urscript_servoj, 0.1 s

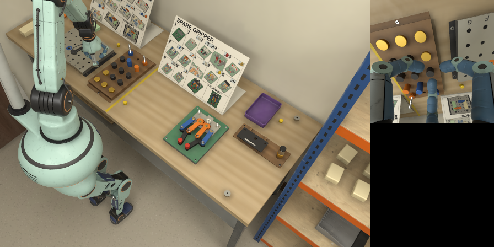R joints -32 20 126 -10 26 -7, 323 209 113, 4 1 -100, 67 74 4, 30, tips 0 -23 133, 20 11 133, -20 12 132. Torso joints 286. Base. Camera -306 -857 1322, 43 35 -83, 64 -77 0
servoj([-0.5598, 0.3407, 2.2005, -0.1734, 0.4576, -0.1241])
rq_move(200)
set_thumb([0.000, -0.023, 0.133])
set_index([0.020, 0.011, 0.133])
set_middle([-0.020, 0.012, 0.132])
set_torso([0.286])
set_base([0.000, 0.000, 0.0000])

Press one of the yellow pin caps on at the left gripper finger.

servoj([-0.7007, 0.4023, 2.0971, -0.1737, 0.5156, -0.0405])
set_index([0.020, 0.011, 0.132])
